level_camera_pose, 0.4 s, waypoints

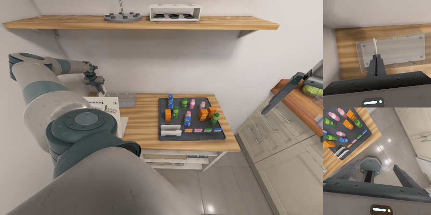R 390 264 183, 0 100 0, 71 0 -71, 128. L -512 596 730, -2 98 17, 100 0 8, 3. Base. Head 45 47. Camera 721, 0 73 68, 100 0 0
R597566296500600500571500429128 L372649432498598517600500508003 B500500500 E500500

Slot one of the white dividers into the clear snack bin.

L372655433498598517600500508000 E499500
